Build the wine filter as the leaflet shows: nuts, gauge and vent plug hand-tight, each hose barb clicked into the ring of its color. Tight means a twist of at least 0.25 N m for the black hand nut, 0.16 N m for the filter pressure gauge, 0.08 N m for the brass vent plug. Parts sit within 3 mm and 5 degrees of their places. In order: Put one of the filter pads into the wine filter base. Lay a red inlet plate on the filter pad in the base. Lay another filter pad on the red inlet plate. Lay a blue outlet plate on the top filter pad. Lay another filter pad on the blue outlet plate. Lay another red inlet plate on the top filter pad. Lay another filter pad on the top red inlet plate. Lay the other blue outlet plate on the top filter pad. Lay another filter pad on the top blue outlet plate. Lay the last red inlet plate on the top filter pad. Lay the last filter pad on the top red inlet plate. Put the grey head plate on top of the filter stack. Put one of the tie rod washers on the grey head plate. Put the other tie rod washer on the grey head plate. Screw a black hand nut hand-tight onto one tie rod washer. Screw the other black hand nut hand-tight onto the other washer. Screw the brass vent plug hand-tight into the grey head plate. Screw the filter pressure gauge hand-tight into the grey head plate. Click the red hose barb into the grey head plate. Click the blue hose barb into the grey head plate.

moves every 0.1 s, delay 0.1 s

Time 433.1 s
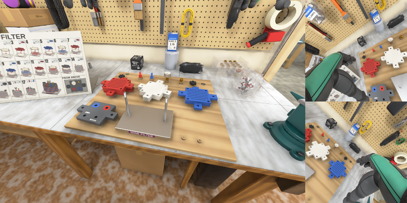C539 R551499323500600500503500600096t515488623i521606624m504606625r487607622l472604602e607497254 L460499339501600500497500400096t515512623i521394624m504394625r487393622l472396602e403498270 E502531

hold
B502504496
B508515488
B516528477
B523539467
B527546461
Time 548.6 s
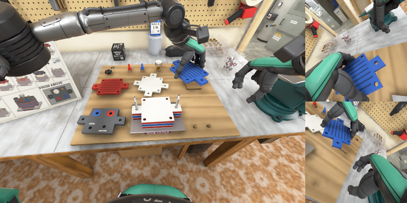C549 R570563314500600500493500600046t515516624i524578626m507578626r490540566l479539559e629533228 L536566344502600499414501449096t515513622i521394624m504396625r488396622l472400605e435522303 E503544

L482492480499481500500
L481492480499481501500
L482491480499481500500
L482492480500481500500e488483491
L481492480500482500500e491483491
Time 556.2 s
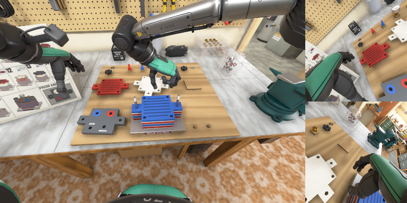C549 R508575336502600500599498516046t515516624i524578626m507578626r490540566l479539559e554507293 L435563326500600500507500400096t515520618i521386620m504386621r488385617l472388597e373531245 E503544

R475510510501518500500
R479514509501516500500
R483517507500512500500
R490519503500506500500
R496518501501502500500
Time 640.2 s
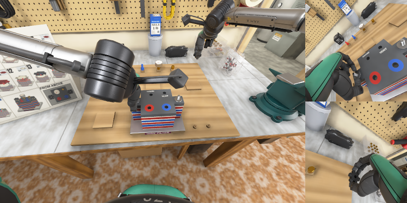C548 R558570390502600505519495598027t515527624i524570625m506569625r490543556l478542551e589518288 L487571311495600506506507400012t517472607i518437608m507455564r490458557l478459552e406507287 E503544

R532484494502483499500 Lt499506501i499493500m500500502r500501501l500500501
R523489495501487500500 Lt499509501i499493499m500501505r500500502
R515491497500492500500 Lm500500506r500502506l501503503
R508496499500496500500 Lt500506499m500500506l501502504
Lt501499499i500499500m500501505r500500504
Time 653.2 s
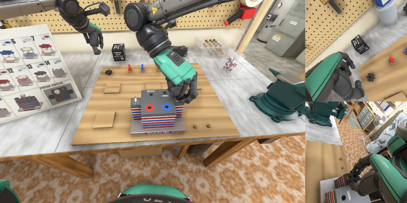C548 R520565312506600493573491432024t513527624i523566625m505567625r490543556l478542551e561494286 L442563380500600500507500400021t517478606i517428607m507457574r490460566l479461559e397517283 E503544

R504500503500559500500t507513497i499495499m501493497
R504500502500559500500t506511498i499496499
R504500501500559500500t506513497i499494499m500492497e546506491
R504500501500559500500t506518495i499492498m500490496e556511486
R504501500499560500500t506519494m500489496e559510478
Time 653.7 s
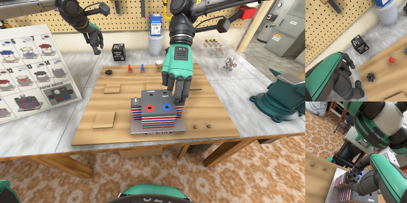C548 R519565313497600492476492403026t515526624i523567625m506568625r489543556l478542551e576497285 L442563380500600500507500400021t517478606i517428607m507457574r490460566l479461559e397517283 E503544

R504501499499560500500i499491497e557508470
R503500498499559500500t506522493i499490497m499487495e555509464
R502500497500558500500t506524492i499488497m499486495e550509460
R502500497500558501500t506527490i499487496m500485494e542507458
R501500496500555501500t504521493i499490497m500489496
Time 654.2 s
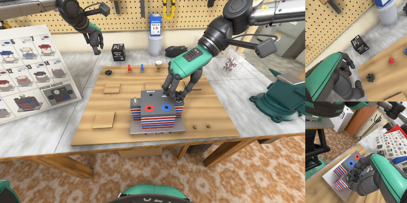C548 R520565313493600500403493475024t516527624i523566625m505566625r489543556l478542551e604502269 L442563380500600500507500400021t517478606i517428607m507457574r490460566l479461559e396518283 E503544

R500500496499547501500t501507499i499497499m500497499e515489466
R498499496499537501500t500499500i499501500m500501500e507489476
R498499496500522502500t501498500i499502500m500502500e503492485
R498499497500509501500t502499500i500503500m500502500e500495494
R499500498t503499500i500503500m500502500
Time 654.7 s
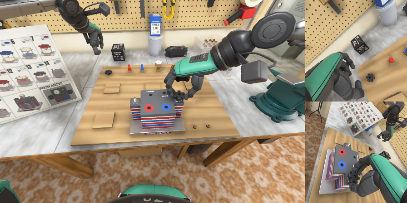C548 R520565313492600505408491539029t513524624i523568625m505569625r489543556l478542551e612498254 L442563380500600500507500400021t517478606i517428607m507457574r490460566l479461559e396517283 E503544

Rt503495500i500506500m500506500r500499501l500499501
Rt503492500i500507500m501507500r500499502
Rt503492500r500498506l500499504
Rm501503500r500499504
Rt500499500l501499506
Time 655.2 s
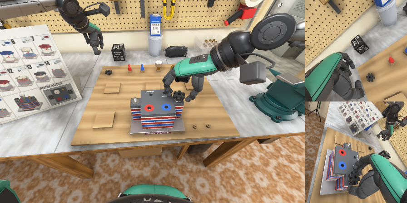C548 R520565313492600505409491540045t516516624i523576625m506576625r490541560l478540553e612498254 L442563380500600500507500400021t517478606i517428607m507457574r490460566l479461559e396517283 E503544

Rt499501500r501498503 Lt500502504i500497506m499500504
Rt499502500r501498504l501499504 Lt501510513i501486515m499496522
Rr500499503 Lt501522517i501474516m498473543
Lt500529512i504472509m500448544
Rr500501501 Lt500523503i506485502m500445525
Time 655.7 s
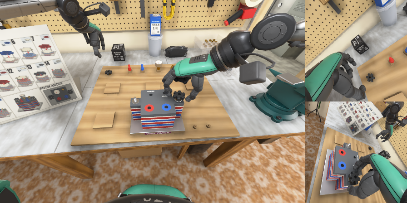C548 R520565313492600505409491540045t515517624i523577625m506577625r490539565l479539559e612497254 L442563380500600500507500400056t518495623i517405625m504443610r490460566l479461559e396517283 E503544

Rr500501501 Lt497512498i506493499m502463506
Rr500501501 Li503498500m501484500
hold
Lt500501500
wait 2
R500500500500486500500 L500493500t500489502i500507501m500504500
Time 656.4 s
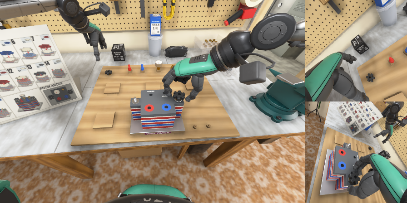C548 R520565313492600505409491540045t515517624i523577625m506577625r490540566l479539559e612497254 L442563380500600500507500400096t515513623i524394624m506394626r490460566l479461559e396517283 E503544

R500500500500470500500 L500490501500499500500t500484502i500513502m500510500
R501501501500456500500 L500502503500493500500t500485501i500514501m500511500
R501501502500447500500 L499520506501486500500t500489500i500511500m500511500
R500500502499443500500 L498535508501481501500t500490500i500509500m500511500
R499500501499442500500e462507545 L497542508501478501500t500488500i500510500m500512500e516507513
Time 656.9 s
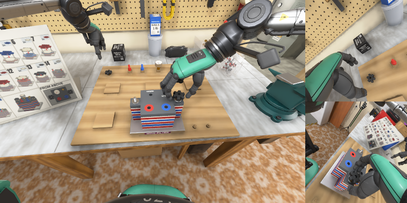C548 R520565313492600500402492482045t515517624i523577625m506577625r490540566l479539559e610509267 L442565381500600501517501402072t515495625i523410626m506406626r490460566l479461559e398518285 E503544

R499500500499441500500 L497540507501479501500t500495500i500510500m500512500
R499499500499441500500 L498534506502483501500t500497500i500503500m500505500
R499500499499442499500 L499526503501489501500t500498500i500504500m500505500
R499500499500442499500e452502525 L499517501500495500500m500504500
R499500500500442499500e454493516 L500508500i500503499m500502499
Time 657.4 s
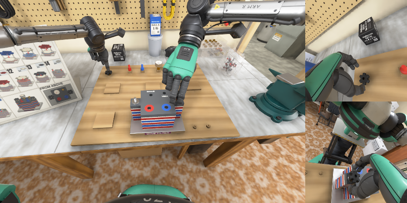C548 R520565313496600492469491405045t515517624i523577625m506577625r490540566l479539559e588513287 L441584385499600502548503412051t515486625i523421626m506420626r490460566l479461559e405522291 E503544

R499499500500442499500e452475506 Lt500494499i500504499m500504499r500500497l500499498
R499499499500441499500e456467498 Lt500499500i501500500m501500500r501500500l500500501
R500498499501441499500e466469493 Li500499500r500500501l500500501
R501499499501442499500e476471489
R502499500501442499500e485472486
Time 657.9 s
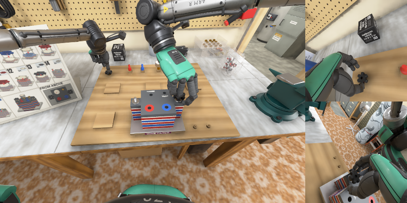C548 R520565312504600492569492428045t515517624i523577625m506577625r490540566l479539559e567502290 L441586385499600502549502413044t515482625i524424625m507423625r490460566l479461560e406523292 E503544

R501499500501442499500
R501499499500442499500
R500499499501442500500e516480482
R500499500501442500500e523476476
R501499499501442500500
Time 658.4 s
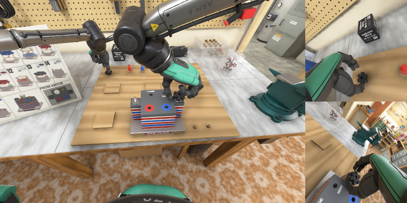C549 R520565313508600501596492526045t515517624i523577625m506577625r490540566l479539559e568491283 L441586385499600502549502413045t515483625i523423625m507423625r490460566l479461560e406523292 E503544

R501500499500442500500
R501500499500442500500
R500500499500444501500t500503500i500498500m500497500
R500499499500452501500t500508500i500492500m500492500
R500499499501463501500t500502500i500498500m500498500
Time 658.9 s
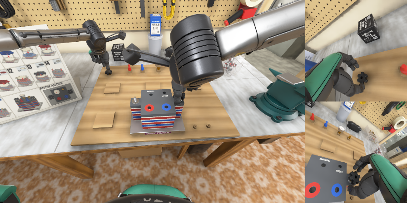C548 R520565313504600508523492597044t515517624i523576625m506576625r490540566l479539559e593492271 L441586385499600502549502413045t515483625i523423625m507423625r490460566l479461560e405523292 E503544

R500500500501479501500t500507499i500498500m500498499r500500499l500500499
Rt501516497i500495499m500495498r500500497l500500498
R500500501t502526493i499489498m499489497l501500497
R500499501500503501500t502526492i499490497m499490497r500500497
R500500502500515501500t503528491i499487497m500488496r500500497l501501497
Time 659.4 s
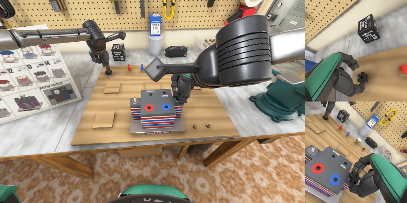C548 R520565313501600509488491599032t515523624i523570625m506570624r490540563l479539557e605499266 L441586385499600502549502413045t515483625i523423625m507423625r490460566l479461560e405523292 E503544

R499500502500529500500t504524492i499485496m500488496r500500497
R499499502500544500500r500500497l500500498e450475524
R499499502500554500500t505525492m499488496r500501497l500500498
R498499502500558499500t507526492i499489498m499487496l500500498
R498499503500559499500e442491519
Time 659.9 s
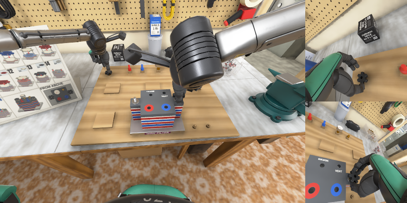C548 R521565313505600507545492589025t512527623i523566624m506568624r490540559l479540554e587491275 L441586385499600502549502413045t515483625i523423625m507423625r490460566l479461560e405523292 E503544

R499499503501559499500t507528491m500487496r499501498l500501498e445490510
R499499503501560499500t508529491i498489497m500487496
R500500504501560499500e468508512
R501500504500559500500t508527491r500502499l500501499e479512512
R501500504500559500500t508523493i499490497m500489496e488513511
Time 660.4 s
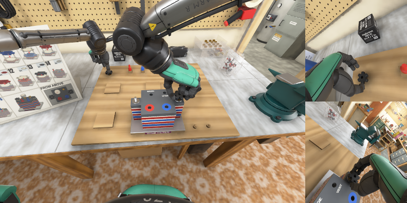C548 R520565312509600499600491503024t513527624i523566625m505567625r490542556l478541551e563489283 L441586385499600502549502413045t515483625i523423625m507423625r490460566l479461560e406523292 E503544

R502500504500559499500t507519495i499492498m501490497e500517512
R502500504501559499500t507517496i499493498m501491497
R503500504500559499500t507515496i499494498m501492497
R503500503500560500500t507514497
R504501502500560500500t507513497i499494499m500492498
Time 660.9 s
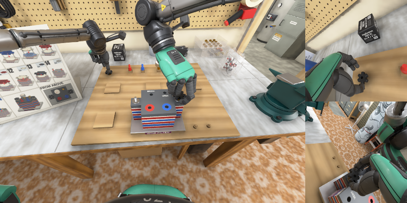C548 R520565312504600492550491414025t513527624i523566625m506568625r490543556l478542550e564496287 L441586385499600502549502413045t515483625i523423625m507423625r490460566l479461560e406523292 E503544

R504501501500559500500t506517495i499492498m500490496e544504491
R504501501499559499500t506521494i499490498m499488496e553510487
R504501500499559500500i499490497e558510479
R504501499499559500500t506523493i499489497m500488496e559510471
R503501498499559500500t506522493e557510464
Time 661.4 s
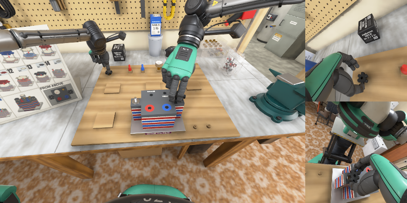C548 R519565313495600494448492415025t515527624i523566625m505567625r490543556l478542550e587499281 L441586385499600502549502413045t515483625i523423625m507423625r490460566l479461560e406523292 E503544

R503501497500559500500t506521494i499490497e551510460
R502501497500558501500t506520494m500490496e543508458
R501500496499556501500t505516496i498493498m500492497e529497459
R500500496499549501500t501506499i499497500m500497499e516490466
R499500496499539501500t499500500i500501500m500501500e507487474
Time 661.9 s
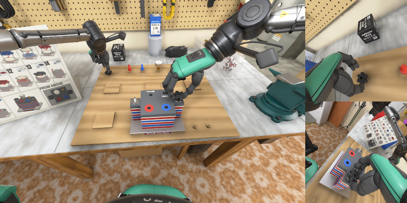C548 R520565314492600502400492503025t515527624i524566625m506567625r490543556l478542550e610502261 L441586385499600502549502413045t515483625i523423625m507423625r490460566l479461560e405523292 E503544

R498500497500523502500t500499500m500501500e502491485
R498500498500509501500t502499500i500502500m500501500
R499500498t503499500i500503500m500502500
Rt503496500i500506500m500505500r500499501l500500501
Rt504492500i500508500m500507500r500498504l500499503
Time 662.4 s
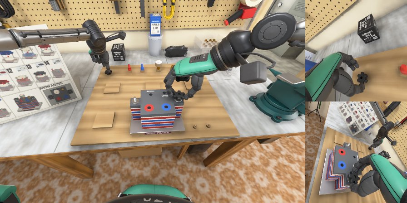C549 R520565313492600505408491539030t512524624i524569625m506569625r490543556l478542550e612497254 L441586385499600502549502413045t515483625i523423625m507423625r490460566l479461560e405523292 E503544

Rt504492500r500499503l501497504
Rt504494500r500498506l500499504
R500500500500499500500t500499500r500499504l500500502
R500500501500487500500t499501500l501500502 L500506499501498500500
R500500501499473500500r500500502l501500502 L500512499501496500500
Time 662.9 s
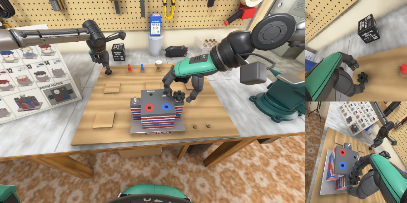C548 R520565313492600505408491539047t517515624i524577625m506576625r490540562l478540555e612498254 L441586385499600502549502413045t515483625i523423625m507423625r490460566l479461560e405523292 E503544

R501501501499459500500r500500502 L500515499
R501501502500448500500t500501500m501501500r500500502l500500502 L500514500
R500500501500443500500r500500502 L499509500e503501503
R499499500499442500500l500500502 Lt500497500i500502500m500502500
R499499500499442500500e456504542 L499499500500499500500t500491500i500507500m500508500
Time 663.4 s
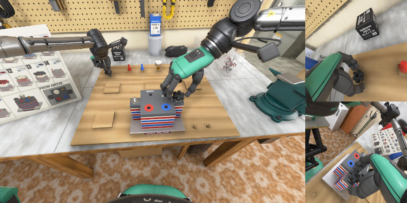C549 R520565313492600498407492463045t515516624i524577625m506577625r490540565l478540558e607510271 L441593384498600502552503415045t515483625i523423625m507423625r490460566l479461560e406525292 E503544

R499500500499442500500l500500501 Lt500495500i500505501m500506500
R499500500500442499500 Lt500492499i500503500m499504499r500500499l500500499
R499500500500442499500 Lt501483495i499508498m499507497r500500497l500500497
R499500500500442499500e453497519 Lt502473492i499513497m499512496l501500497
R499500500500442499500e452476507 Lt502474491i499514496m500512496r500500497
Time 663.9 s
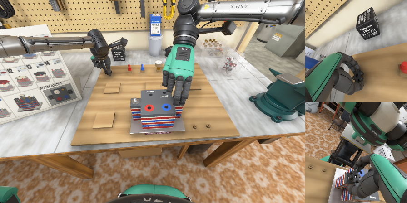C549 R520565313497600491488491401045t515517624i524577625m507577625r490540566l478540559e584513289 L441593385498600502553503415031t515475624i523429625m506429625r490460565l478461559e407525293 E503544

R500499499501442498500e455465498 Li498515496m500513496r500500497l501499497
R501498499501442498500e465468493 Lm500514495
R501499499501442499500e476472490 Lt502476492r500500497l500500498
R501499500501442499500e486473487 L501499499m500513496r500499497l500500498
R501499500501442499500e497478487
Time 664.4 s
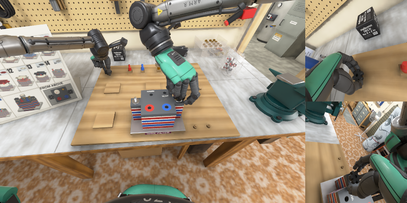C548 R520565312505600493581492442045t515517624i524577625m507577625r490540566l478540559e565500289 L441593385499600502553503415027t515473624i523430625m506431624r490460561l479460555e407525293 E503544

R501499500501442499500 Lt502475491r500499497l500499498
R500499500501442500500e516479482
R501499500501442500500e522476477
R501499499501442500500 Lr500499499l500499499
R500499498500442500500
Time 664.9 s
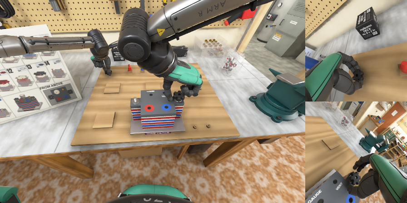C548 R520565313508600502589492544045t515517624i524577625m507577625r490540566l478540559e570489281 L441593384499600502553503415026t515472624i523431625m506432625r490459557l478459552e407525293 E503544

R500500499500442500500
R501500500500443501500t500502500i500498500m500498500
R501500499501451501500t500508500i500492500m500492500
R501499499501461501500t500505500i500495500m500494500
R500499499501477501500t500507499m499498499r500500499l501500499
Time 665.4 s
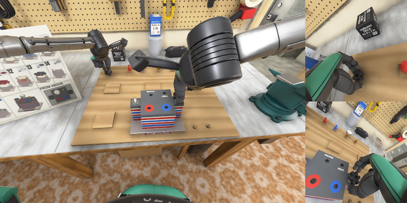C548 R520566313503600508508492599040t516519625i524574626m507574625r490540566l478540559e598495270 L441593384498600502553503415027t515473624i523431625m506431625r490458556l478459551e406525293 E503544

Rt500515497i499496499m499496498r500500497l501500498
Rt501525493i499490497m499491496l501500497
R499500502500502501500t502526492i499489497m500490497r500500497
R500499502499513500500t502528491i499486496m500488496r500500497l500500498
R500499502499528500500i499487497m500488497r500500497l500500498
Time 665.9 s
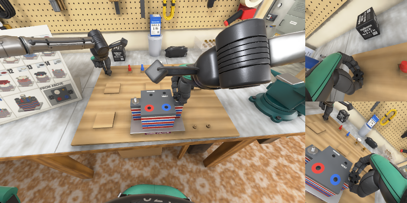C548 R520566313501600509489491599032t515523624i523570625m506570624r490540563l479540557e605499266 L441593385498600502553503415027t515473624i523431625m506431625r490458556l478459551e407525293 E503544

R499500503500543500500r500500497l500500498e452476523
R498500502500553500500t505525492i499488497m499487496r500500497l500501498
R498499502501558499500t507526492m500487496l500501498
R499499503501559499500e442492521
R499499503500559499500t508528491i499489497m500487495r500501498l500501498e445490511
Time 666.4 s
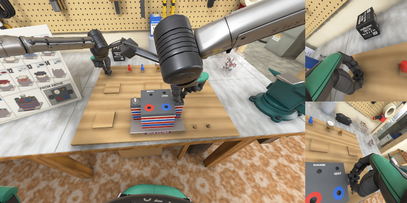C548 R521565313506600506561492579025t512527623i523565624m506567624r490540558l479541553e582490278 L441592384498600503553503415027t515473624i523431625m506431625r490458556l478459551e407525293 E503544

R499499503501560499500
R499499504501560499500e467507512
R500500504501559500500t509528491i498488497m499486495r499501499e478511512
R501500504501559500500e488513511
R502500504500559499500t510526491m500487495r500502499e501518512
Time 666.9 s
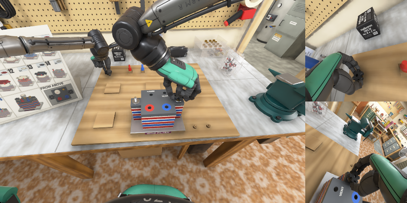C548 R520566312508600497598491484024t512527624i524566625m506567625r490541556l478541551e561491284 L441593385499600503553503415027t515473624i523431625m506431625r490458556l478459551e407525293 E503544

R503500504500559499500t509524492m501489496e509516510
R504500504500559499500t509519495i498490498m501495499e517510504
R504500503500559500500t508515497i498491498m501497500e527509501
R505500502500559500500t507511498i498493498m501498500 Lt501475491i498514496r499499499
R505501501500560500500t505509498i498494498m501499500
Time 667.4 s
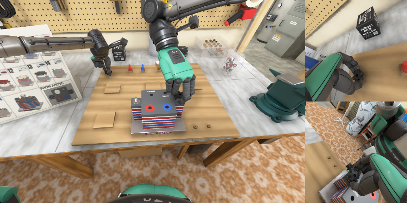C548 R519565312502600491533491406022t514528624i524567626m505563624r490543556l478542551e567497287 L441593384499600502553503415027t515473624i523431625m506431625r490458556l478459551e407525293 E503544

R505501500500560500500t505507499i499495499m501500500r499500501e554508486
R504501499499559500500t504505499i499495499m501501500r499499502l501500501e559511480 Lt503474491i499513497
R504501498499559500500t503504499i499496499r500499503l501499502e558511473
R503501497499559500500r500499503l501499503e556509465
R502501497500559501500r500499503l500499503e551509460
